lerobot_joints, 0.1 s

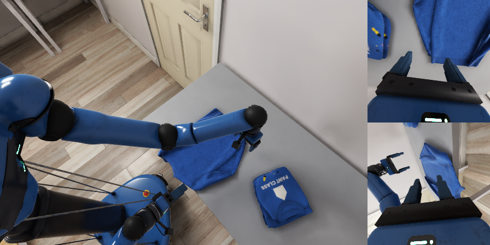R joints -43 -22 129 -9 -41 -77, 396 52 111, 73 55 -41, -37 -19 -91, 41. L joints 1 47 64 0 -111 32, 680 229 128, 1 0 -100, -54 84 0, 81. Torso joints 632. Base. Camera 478 -77 985, -5 44 -90, 99 -7 -9
{"right_j1.pos": -43.3, "right_j2.pos": -22.4, "right_j3.pos": 129.1, "right_j4.pos": -8.5, "right_j5.pos": -41.2, "right_j6.pos": -76.8, "right_grip.pos": 43, "left_j1.pos": 1.3, "left_j2.pos": 46.5, "left_j3.pos": 64.4, "left_j4.pos": 0.0, "left_j5.pos": -110.6, "left_j6.pos": 31.7, "left_grip.pos": 86, "t1.pos": 631.8, "forward.pos": 0.0, "left.pos": 0.0, "turn_left.pos": 0.0}

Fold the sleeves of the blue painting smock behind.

{"right_j1.pos": -43.4, "right_j2.pos": -22.4, "right_j3.pos": 129.1, "right_j4.pos": -8.6, "right_j5.pos": -41.2, "right_j6.pos": -76.8, "right_grip.pos": 43, "left_j1.pos": 1.3, "left_j2.pos": 46.4, "left_j3.pos": 64.6, "left_j4.pos": 0.0, "left_j5.pos": -110.6, "left_j6.pos": 31.7, "left_grip.pos": 86, "t1.pos": 631.8, "forward.pos": 0.0, "left.pos": 0.9, "turn_left.pos": -0.8}
